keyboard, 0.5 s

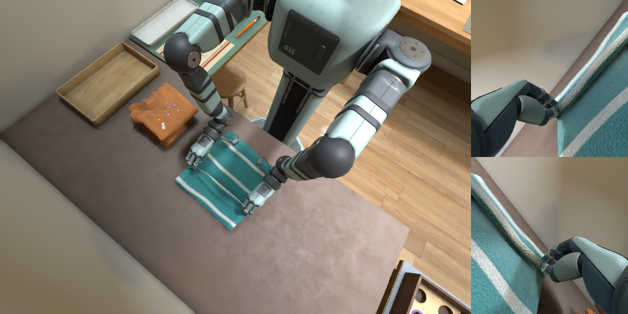R -93 806 283, -36 82 -45, -46 -58 -68, 1, tips 14 36 102, 18 50 105, 3 50 105, -11 45 102. L 90 806 130, -37 82 -43, 56 57 60, 0, tips 13 -35 103, 17 -48 105, 3 -47 106, -11 -41 103. Base. Camera 1616, 6 93 37, 100 -7 0

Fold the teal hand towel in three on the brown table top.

R> d2 r1 w2 i1 l1 x1 L> d2 w2 i1 l1
